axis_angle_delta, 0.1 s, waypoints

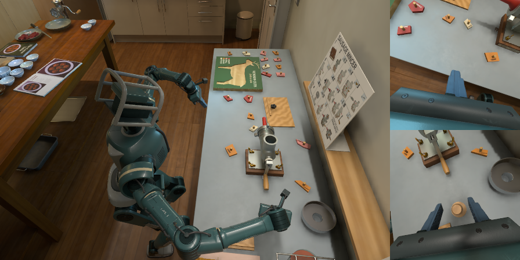R 557 -361 145, 23 52 -82, 91 -42 -1, 60. L 389 291 180, 49 -7 -87, -13 -99 0, 0. Base. Camera 229 -775 1118, 6 68 -73, 99 -14 -5

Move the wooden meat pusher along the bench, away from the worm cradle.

right position: -0.1 0.0 -4.0; rotation: 0.49 -0.83 -0.28 0.1
left position: 0.0 0.0 0.0; rotation: -0.61 0.63 0.48 0.1; gripper: 0.0
base: 0.0 0.0 0.0
